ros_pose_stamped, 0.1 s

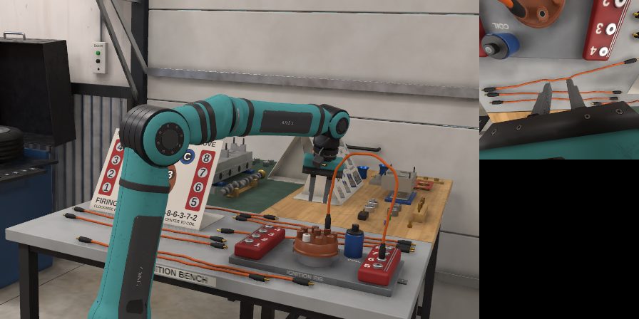R 675 -224 154, 9 11 -99, -35 94 7, 30. Base. Camera -795 -722 539, 87 45 -18, 46 -88 5
pose: {position: {x: 0.6755, y: -0.2244, z: 0.1537}, orientation: {x: -0.174, y: 0.982, z: 0.046, w: 0.056}}
gripper: {position: 0.0296}
base: {forward: 0.0000, left: 0.0000, turn_left: 0.000}

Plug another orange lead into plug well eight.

pose: {position: {x: 0.7113, y: -0.2648, z: 0.1414}, orientation: {x: -0.353, y: 0.934, z: 0.033, w: -0.055}}
base: {forward: 0.0000, left: -0.0001, turn_left: 0.000}
